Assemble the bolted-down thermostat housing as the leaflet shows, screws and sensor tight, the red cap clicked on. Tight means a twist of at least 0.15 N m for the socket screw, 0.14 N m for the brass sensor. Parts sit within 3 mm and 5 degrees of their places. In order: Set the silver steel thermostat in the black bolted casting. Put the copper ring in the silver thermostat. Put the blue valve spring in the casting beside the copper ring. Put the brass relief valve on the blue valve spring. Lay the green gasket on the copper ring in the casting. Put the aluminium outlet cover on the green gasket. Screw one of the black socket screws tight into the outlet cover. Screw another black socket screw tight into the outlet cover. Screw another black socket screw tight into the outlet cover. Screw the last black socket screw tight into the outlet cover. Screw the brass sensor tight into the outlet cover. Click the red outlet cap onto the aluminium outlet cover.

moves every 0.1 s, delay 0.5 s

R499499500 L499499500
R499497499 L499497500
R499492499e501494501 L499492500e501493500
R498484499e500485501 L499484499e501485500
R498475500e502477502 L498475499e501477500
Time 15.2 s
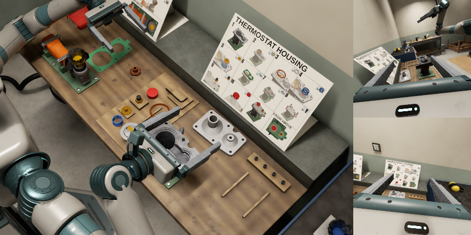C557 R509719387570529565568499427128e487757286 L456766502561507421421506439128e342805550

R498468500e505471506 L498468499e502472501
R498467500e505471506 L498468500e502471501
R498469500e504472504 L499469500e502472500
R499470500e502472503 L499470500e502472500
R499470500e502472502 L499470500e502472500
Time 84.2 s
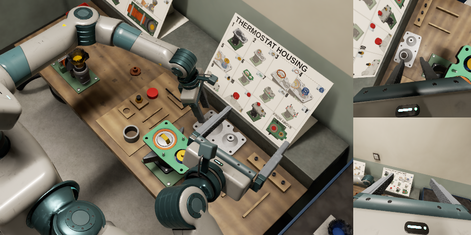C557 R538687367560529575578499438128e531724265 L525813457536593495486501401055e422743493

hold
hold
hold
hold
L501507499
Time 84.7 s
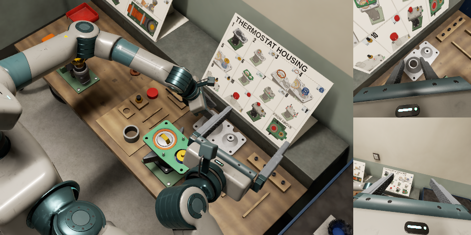C557 R538687367560529575578499438128e531724265 L532824463551585508516500401055e420755490

L503514498
L503521498e507509491
L502523499
L500521500
L499518501
L498512500
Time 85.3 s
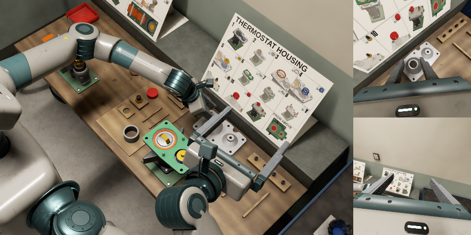C557 R538687367560529575578499438128e531724265 L533824463552585509517500401055e420755490

hold
hold
L499499500
L499499500500500500466
hold
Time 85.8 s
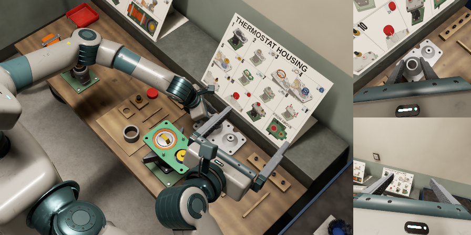C557 R538687367560529575578499438128e531724264 L534834463552585509517500401055e421760487

hold
hold
hold
hold
L496485500
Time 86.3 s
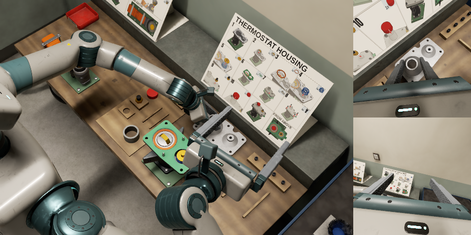C557 R538687367560529575578499438128e531724264 L534835463552585509517500401037e421760487

L493471499
L487451498500501499500
L480438496500502499500
L473432495500502499500e484463524
L469431492499503499500
L466433490
L462436487499503500500
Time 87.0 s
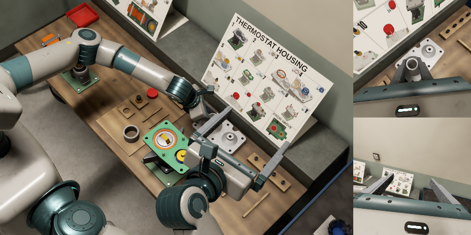C557 R538687367560529575578499438128e531724264 L533831462552585509516501401038e420759488

L458439484
L454442481500503499500
L450449477e477471516
L447456474500502499500
L448467473499502500500
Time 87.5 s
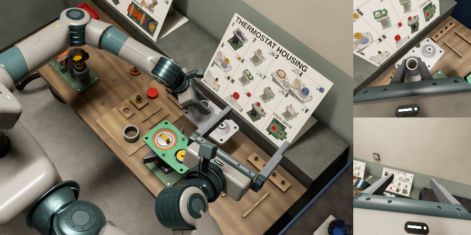C557 R538687367560529575578499438128e531724264 L522806460552585507513500401038e414746497

L452479474
L462490478499501500500
L472497483
L483500489
hold
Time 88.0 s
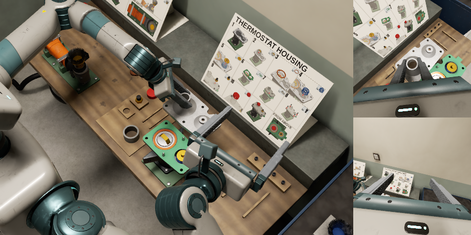C557 R538687367560529575578499438128e531724264 L502785451553585506510501400038e404732505

hold
hold
hold
hold
hold
